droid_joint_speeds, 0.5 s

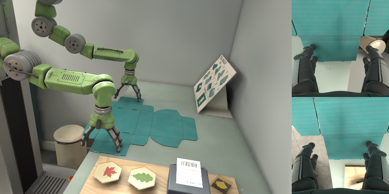R joints 0 -15 61 42 35 -109 35, 478 -199 838, -3 0 -100, 100 0 -3, 126, tips 18 -74 147, 18 74 147, -18 74 147, -18 -74 147. L joints 12 -15 65 36 33 -106 22, 476 281 838, -3 0 -100, -100 0 3, 126, tips 18 74 147, 18 -71 147, -18 -73 147, -18 74 147. Torso joints 805. Base. Camera 727 -888 1381, -11 91 -41, 99 15 7

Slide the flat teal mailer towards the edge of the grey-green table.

[0.00, 0.01, 0.00, 0.00, 0.00, 0.00, 0.00, 0.00, 0.000, 0.000, 0.000, 0.000, 0.000, 0.000, 0.000, 0.003, 0.000, 0.000, 0.000, 0.000, 0.00, 0.01, 0.00, 0.00, 0.00, 0.00, 0.00, 0.00, 0.000, 0.000, 0.000, 0.000, -0.004, 0.000, 0.000, 0.000, 0.000, 0.000, 0.000, 0.000, 0.000, 0.000, 0.000, 0.000]
